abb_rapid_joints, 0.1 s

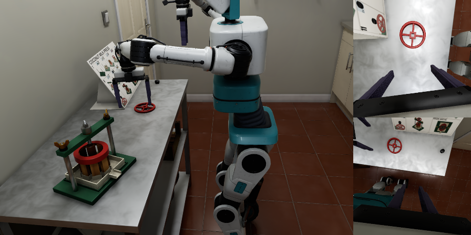R joints 123 64 -80 123 126 -113 68, 295 -265 303, 0 0 -100, 0 -100 0, 44. L joints 101 11 -106 76 105 -80 -19, 501 30 91, -3 0 -100, -99 -17 3, 128. Torso joints 383. Base. Camera 75 1197 641, 17 -87 -46, -98 -16 -7
T_ROB_R: MoveAbsJ [122.8,63.8,-80.3,123.1,125.8,-113.0,67.9], vmax, fine, tool0;
T_ROB_R: g_MoveTo 43.9;
T_ROB_L: MoveAbsJ [101.0,11.1,-106.0,76.1,105.4,-80.4,-18.5], vmax, fine, tool0;
T_ROB_L: g_MoveTo 127.9;
Set_torso [382.7];
Set_base [0.0,0.0,0.0];

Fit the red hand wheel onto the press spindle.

T_ROB_R: MoveAbsJ [122.7,63.9,-80.3,123.1,125.8,-113.0,67.9], vmax, fine, tool0;
T_ROB_L: MoveAbsJ [98.2,1.6,-106.3,67.9,104.7,-78.8,-9.7], vmax, fine, tool0;
